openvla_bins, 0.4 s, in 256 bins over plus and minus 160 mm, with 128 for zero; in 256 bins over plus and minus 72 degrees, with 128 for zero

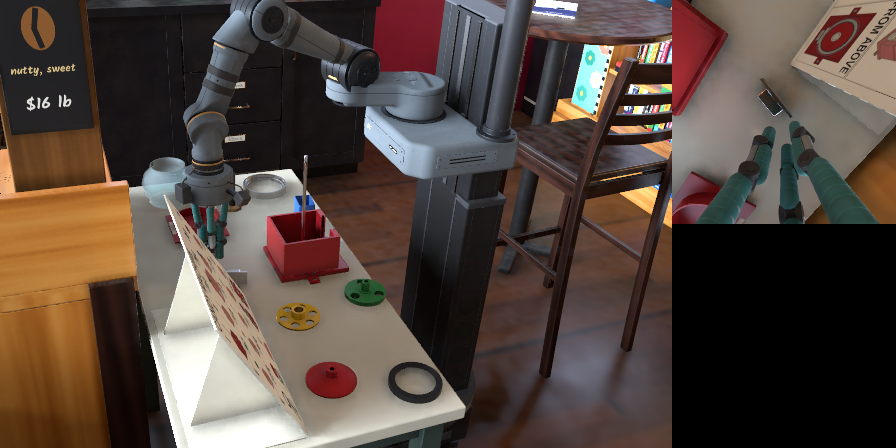R -267 67 1561, -3 89 45, 18 45 -88, 22. Camera 920, 6 -86 -50

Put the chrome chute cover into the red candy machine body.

152 134 121 133 132 133 45
